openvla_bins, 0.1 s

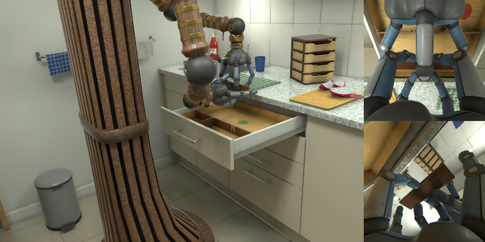R 282 -168 1583, 84 -25 47, -8 -93 -35, 40, tips 0 -31 163, 116 0 177, 0 29 163, -116 0 176. L 277 -181 1575, 8 93 36, -97 -1 23, 62, tips 0 41 179, 40 0 179, 0 -40 179, -40 0 178. Base. Camera 1413, -8 -93 -35

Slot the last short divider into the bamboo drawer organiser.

128 128 128 128 128 128 33 128 128 128 128 128 128 128 128 128 128 128 128 128 128 128 128 128 128 58 128 124 128 124 128 128 128 132 128 132 128 128 128 128 128
